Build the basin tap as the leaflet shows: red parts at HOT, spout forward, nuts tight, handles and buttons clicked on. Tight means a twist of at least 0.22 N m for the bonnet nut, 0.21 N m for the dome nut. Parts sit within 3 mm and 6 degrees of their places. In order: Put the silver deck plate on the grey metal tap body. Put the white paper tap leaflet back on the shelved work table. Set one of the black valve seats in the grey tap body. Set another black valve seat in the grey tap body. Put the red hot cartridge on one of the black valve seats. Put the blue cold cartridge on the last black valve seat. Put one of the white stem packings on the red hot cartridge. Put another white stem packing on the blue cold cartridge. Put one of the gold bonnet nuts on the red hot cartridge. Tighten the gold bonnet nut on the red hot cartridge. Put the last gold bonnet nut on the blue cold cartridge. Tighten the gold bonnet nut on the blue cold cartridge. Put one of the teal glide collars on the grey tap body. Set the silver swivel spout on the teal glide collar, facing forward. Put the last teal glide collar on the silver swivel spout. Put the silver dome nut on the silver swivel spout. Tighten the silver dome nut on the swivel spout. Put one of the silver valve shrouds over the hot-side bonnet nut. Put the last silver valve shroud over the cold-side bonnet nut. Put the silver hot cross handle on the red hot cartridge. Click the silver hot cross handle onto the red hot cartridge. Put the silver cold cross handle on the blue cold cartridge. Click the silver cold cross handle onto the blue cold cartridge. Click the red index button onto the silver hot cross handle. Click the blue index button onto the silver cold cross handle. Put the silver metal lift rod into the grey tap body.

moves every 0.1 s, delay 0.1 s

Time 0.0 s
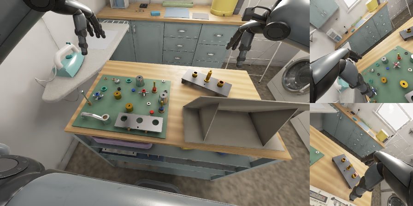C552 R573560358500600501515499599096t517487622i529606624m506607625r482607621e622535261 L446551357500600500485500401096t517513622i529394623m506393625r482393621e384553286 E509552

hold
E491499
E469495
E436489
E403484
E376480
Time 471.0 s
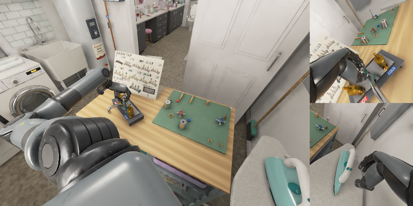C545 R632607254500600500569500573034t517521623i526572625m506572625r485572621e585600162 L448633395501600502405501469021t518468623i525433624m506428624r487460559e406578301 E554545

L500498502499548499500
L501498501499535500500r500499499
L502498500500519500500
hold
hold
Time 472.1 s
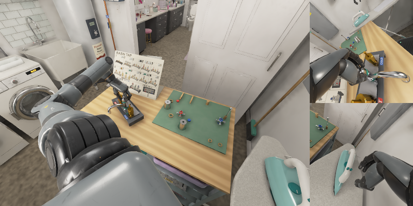C545 R632607254500600500569500573034t517521623i526572625m506572625r485572621e585600162 L447633395501600500404501528023t518471623i525434624m506429624r486457557e414576318 E554545

L502500499500447500500t500500499i500497500m500497500e475503452
L502499499500446499500t500505499i500495500m500495500r500500502
L503499498501449499500t500508500m500497500r500501505e488510458
L503500499501450500500i500496501m500499501r500501505e497520463
L504500501501450500500t499504501r500501506
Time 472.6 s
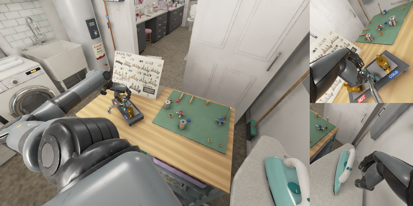C545 R632607254500600500569500573034t517521623i526572625m506572625r485572621e585600162 L448633395500600502415501447032t518476623i526429624m506424624r487458558e405579297 E554545

L504500502501449499500m500501500r500500505e514533479
L503500502501446499500i500499500r500500504e526544488
L502500502501442500500
L502499503501440501500r500500501
L502499503500443501500
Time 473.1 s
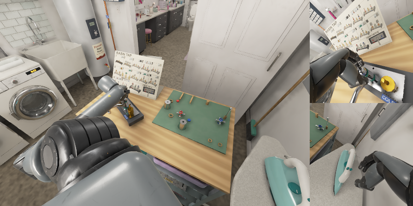C545 R632607254501600500569500573034t517521623i526572625m506572625r485572621e585600162 L449632396500600504506504400040t517481624i526425625m506425624r487460566e414597288 E554545

L501500502500453501500
L500500501500466501500
L500500500500482501500
hold
hold
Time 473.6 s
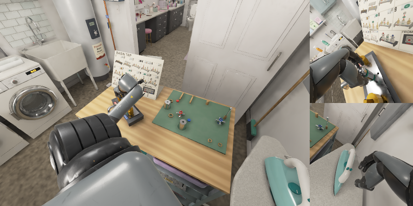C545 R632607254500600500569500573034t517521623i526572625m506572625r485572621e584600162 L449632397497600504571505430040t517481624i526425625m506425624r487460566e430609298 E554545

L500499500
Lt500495500i500504500m500503500
Lt500494500i500505500m500504500
Lm500504500
L499500500500499500500t500495500i500505500m500504500
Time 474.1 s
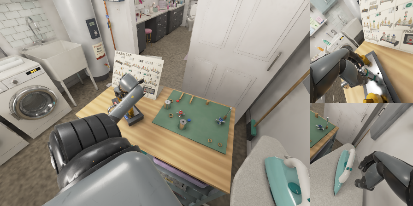C545 R632607254500600500569500573034t517521623i526572625m506572625r485572621e584600162 L449632397497600504572505431034t517478624i526428625m506427624r487460566e430609299 E554545

Lt500495500i500505500m500504500
Li500505500m500499500
Lt500496500i500501500
Lt500499500i500501500m500501500
Lt501493498i500504499m500505499r500500499
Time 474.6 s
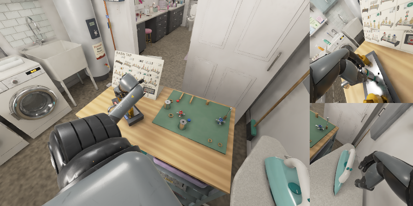C545 R632607254500600500569500573034t517521623i526572625m506572625r485572621e584600162 L449632397497600504572505431025t517472624i525432625m506428624r487460566e431609299 E554545

Lt501488496i499508498m500508498r500500497
L500500500500505500500t501485495i499510497m500508497
L500500499500517500500r500500497e483491490
L500499498500531500500m500507498r500500497
L499499498500545500500
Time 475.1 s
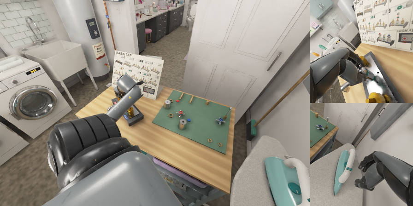C545 R632607254500600500569500573034t517521623i526572625m506572625r485572621e584600162 L449632396497600504559505420021t517470623i525434624m506431624r487459563e427607297 E554545

L499499498500555500500r500500497e460469475
L499499497501558500500
L498499498501557499500r500499497
L498499498500552499500
L498499499500549499500
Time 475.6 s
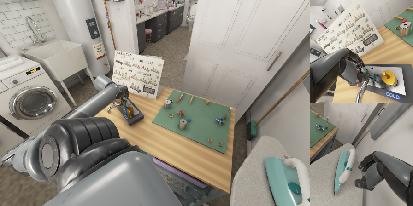C545 R632606254500600500569500573034t517521623i526572625m506572625r485572621e585600162 L449632395499600504474504404021t517470623i525434624m506431624r487459559e408590288 E554545

L498500499500548499500r500499498
L499499499500548499500
L499499500499550499500
L499499500499555500500
L500499500500555500500
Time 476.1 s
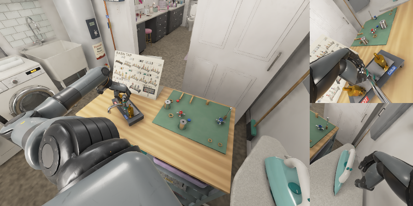C545 R632606254500600500569500573034t517521623i526572625m506572625r485572621e585600162 L448633395501600501404501471021t516470623i525435624m506431624r486458556e406577302 E554545

L500499500500546499500
L500498500500533500500
L501498500500517500500
hold
L501498499
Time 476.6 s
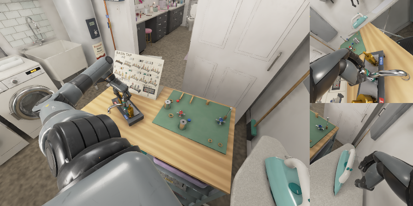C545 R632606254500600500569500573034t517521623i526572625m506572625r485572621e584600162 L447633395502600500405502532021t517471623i525435624m506432624r486458556e416575320 E554545

L501499499500500501500
Lt501490498i500504499m500504499
Lt500498500i500501500m500501500
L501499499500495500500t500501500i500499500m500499500
L501499499500483500500t500501500i500498500m500498500
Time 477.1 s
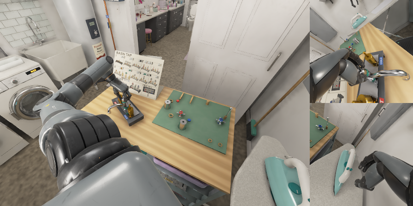C545 R632606254500600500569500573034t517521623i526572625m506572625r485572621e585600162 L447633395502600500405502532023t517473624i525435624m506431624r486458556e416575321 E554545

L502500499500470501500t500501500i500497500m500497500
L502501498500455501500t500501499i500497500m500497500e476504459
L501500498500446500500t501506499i501493500m500494500r500501502
L501499499500445500500t501506499i501493500m500496500r500501505
L502500499501448500500t501506500r500502506e490512459
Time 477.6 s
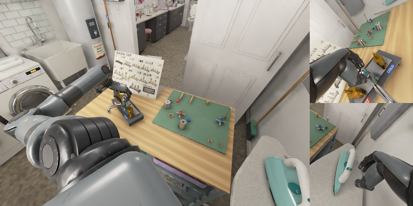C545 R632607254500600500569500573034t517521623i526572625m506572625r485572621e585600162 L448633395501600501408501461033t517478623i526430624m506426624r487458557e407577305 E554545

L503501500501451500500t500502500r500502506e499521465
L504500501501452499500r500501505
L504500502501451500500r500500504e514533481
L503500502501446500500i500499500e526545490
L502499503501442501500
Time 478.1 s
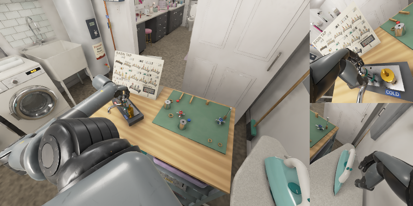C545 R632607254500600500569500573034t517521623i526572625m506572625r485572621e585600162 L449633395500600503476503403039t517481623i526426624m506425624r487460566e407587289 E554545

L502499503501441501500
L501500503501444501500
L501500503501454502500
L501499502500468502500
L500499500500484501500
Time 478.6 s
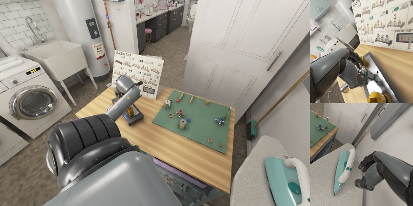C545 R632607254500600500569500573034t517521623i526572625m506572625r485572621e584600162 L449632397497600504565505425040t517481623i526425624m506425624r487460566e426607296 E554545

hold
hold
hold
Lt500497500i500503500m500504500
L500501501500499500500t500496500m500505500
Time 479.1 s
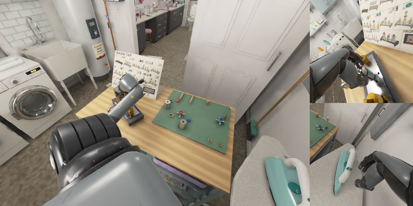C545 R632607254500600500569500573034t517521623i526572625m506572625r485572621e585600162 L449632397497600504572505430040t517481623i526425624m506425624r487460566e430608299 E554545

L500500500i500504500
Lt500497500i500503500m500505500
Lt500497501i500503501m500499500
L500500500499499500500i500503501m500499500
Lt500497501i500504501
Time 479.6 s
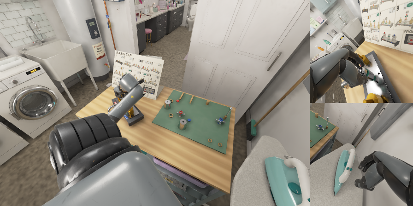C545 R632606254500600500569500573034t517521623i526572625m506572625r485572621e585600162 L449632397497600504572505431031t517476623i526430625m506428625r487460566e430608299 E554545

L501500500500500500500t500496500i500501500
Lt500495500
L500500499500503500500t500495500
L500500499500515500500t500498500
L499500499500528500500t500495499i500506499m500504499e474486481
